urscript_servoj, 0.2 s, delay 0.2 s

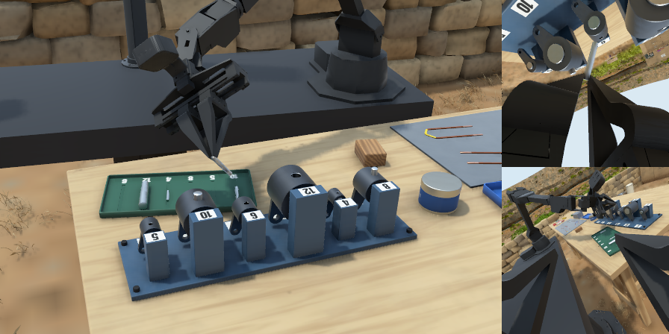R joints 4 -24 163 106 70 51, 262 -272 197, 36 93 -8, 91 -37 -20, 66. L joints 55 36 78 -75 48 58, 529 61 129, 89 -1 -45, 31 74 60, 5. Camera 1215 -41 480, -86 20 -48, 22 97 1
servoj([0.0630, -0.4242, 2.8410, 1.8467, 1.2297, 0.8921]) # right
rq_move(0) # right
servoj([0.9558, 0.6338, 1.3685, -1.3108, 0.8459, 1.0127]) # left
rq_move(234) # left

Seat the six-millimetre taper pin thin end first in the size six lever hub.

servoj([0.8684, 0.6060, 1.4709, -1.5711, 0.7445, 1.7784]) # left
rq_move(255) # left
